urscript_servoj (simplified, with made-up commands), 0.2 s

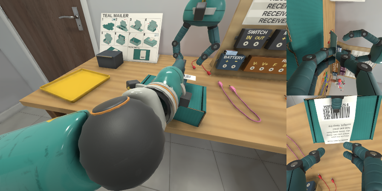R joints 128 18 -146 69 -18 50 133, 547 -56 157, 3 1 -100, 24 97 1, 40, tips 0 -29 145, 12 28 147, -12 28 147. L joints 29 21 -57 118 -36 -63 -116, 458 -25 132, 93 -30 -21, 21 -4 98, 0, tips 0 10 145, 12 -2 146, -12 -2 146. Torso joints 483. Base. Head 12 38. Camera 193 18 270, 77 16 -62, 21 -98 0
right: servoj([2.2294, 0.3227, -2.5437, 1.2060, -0.3184, 0.8690, 2.3281])
right: rq_move(174)
right: set_thumb([0.000, -0.029, 0.145])
right: set_index([0.012, 0.028, 0.147])
right: set_middle([-0.012, 0.028, 0.147])
left: servoj([0.5002, 0.3668, -0.9984, 2.0623, -0.6319, -1.1003, -2.0280])
left: rq_move(255)
left: set_thumb([0.000, 0.010, 0.145])
left: set_index([0.012, -0.002, 0.146])
left: set_middle([-0.012, -0.002, 0.146])
set_torso([0.483])
set_base([0.000, 0.000, 0.0000])
set_head([0.2080, 0.6657])

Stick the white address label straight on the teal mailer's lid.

right: servoj([2.2091, 0.3051, -2.5422, 1.1851, -0.3194, 0.8643, 2.3334])
right: set_thumb([0.000, -0.030, 0.146])
right: set_index([0.012, 0.027, 0.147])
left: servoj([0.4992, 0.3773, -0.9979, 2.0466, -0.6117, -1.0822, -2.0216])
left: set_thumb([0.000, -0.004, 0.138])
left: set_index([0.012, 0.009, 0.140])
left: set_middle([-0.012, 0.008, 0.141])
set_head([0.2053, 0.6666])
